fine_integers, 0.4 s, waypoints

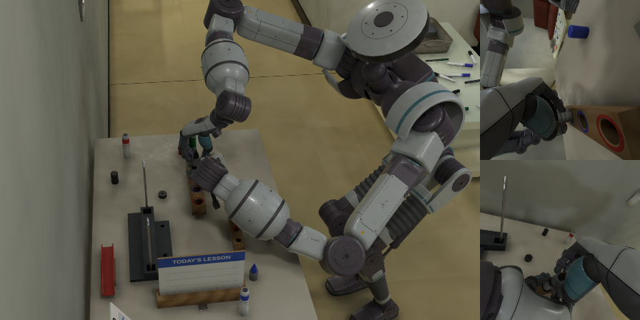R 726 -113 119, 0 0 -100, 62 -78 0, 22, tips 22 36 153, 34 78 154, 9 77 155. L 729 -110 71, 34 -74 -58, 91 42 0, 17, tips 21 -40 153, 33 -78 154, 9 -76 154. Base. Camera 1306 1385 1384, -35 -70 -62, -91 41 4
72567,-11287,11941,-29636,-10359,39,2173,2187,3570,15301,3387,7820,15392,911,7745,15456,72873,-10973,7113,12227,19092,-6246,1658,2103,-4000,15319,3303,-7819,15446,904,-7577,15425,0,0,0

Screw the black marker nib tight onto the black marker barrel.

72449,-11339,12027,-23319,-21035,-61,3400,2175,3107,15298,3384,8523,15437,911,8514,15455,72826,-11035,7119,12226,19083,-6247,172,2238,-5440,14923,3229,-7064,15233,864,-6885,15207,-11,-6,3
